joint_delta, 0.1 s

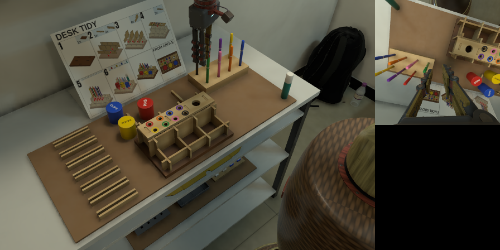R joints 25 27 30 80 1 42 -21, 599 -267 967, 0 1 -100, 8 100 1, 28. Torso joints 309. Base. Camera 182 521 1604, 35 -58 -74, -86 -51 -1

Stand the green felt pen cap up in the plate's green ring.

R522525491472496511593500 B500500500
